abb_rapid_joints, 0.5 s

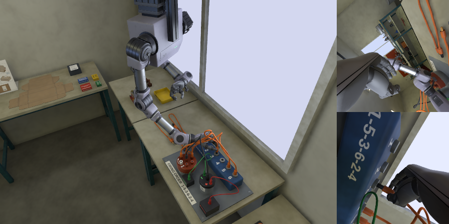R joints -11 -2 67 -56 37 -42, 472 -161 952, 98 -13 -18, 13 99 0, 9, tips 15 35 124, 22 61 126, 5 57 125, -12 43 56, -28 40 51. L joints -51 3 103 -86 82 -38, 109 27 1068, 68 -73 -5, 73 68 3, 25, tips 15 -26 124, 22 -67 125, 5 -67 125, -11 -40 66, -27 -38 60. Torso joints 759. Base. Camera 769 -1034 1983, -45 63 -64, 84 54 -6
T_ROB_R: MoveAbsJ [-11.0,-2.3,67.0,-55.5,37.1,-42.2], vmax, fine, tool0;
T_ROB_R: g_MoveTo 9.4;
T_ROB_R: Set_thumb [15.4,34.7,124.1];
T_ROB_R: Set_index [21.7,60.7,125.6];
T_ROB_R: Set_middle [5.0,57.4,125.0];
T_ROB_R: Set_ring [-11.7,42.6,56.0];
T_ROB_R: Set_little [-27.7,40.2,51.0];
T_ROB_L: MoveAbsJ [-51.5,2.7,103.0,-86.1,82.4,-37.9], vmax, fine, tool0;
T_ROB_L: g_MoveTo 25.4;
T_ROB_L: Set_thumb [15.1,-26.4,124.1];
T_ROB_L: Set_index [22.3,-66.8,124.9];
T_ROB_L: Set_middle [5.0,-66.9,125.0];
T_ROB_L: Set_ring [-11.3,-40.0,65.8];
T_ROB_L: Set_little [-27.0,-37.5,59.6];
Set_torso [758.7];
Set_base [0.0,0.0,0.0];

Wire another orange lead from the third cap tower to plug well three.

T_ROB_R: MoveAbsJ [-10.0,-2.5,63.9,-53.6,38.1,-44.9], vmax, fine, tool0;
T_ROB_R: g_MoveTo 0.0;
T_ROB_R: Set_thumb [17.7,59.6,114.1];
T_ROB_R: Set_index [20.7,46.8,120.7];
T_ROB_R: Set_middle [5.0,45.5,119.1];
T_ROB_R: Set_ring [-11.6,42.2,56.0];
T_ROB_R: Set_little [-27.4,39.7,51.2];
T_ROB_L: MoveAbsJ [-51.6,2.8,103.0,-86.1,82.4,-37.9], vmax, fine, tool0;
T_ROB_L: Set_thumb [15.0,-26.1,124.2];
T_ROB_L: Set_index [22.3,-66.7,124.9];
T_ROB_L: Set_middle [5.0,-67.6,125.2];
T_ROB_L: Set_ring [-11.7,-40.3,65.3];
T_ROB_L: Set_little [-27.3,-37.4,59.6];
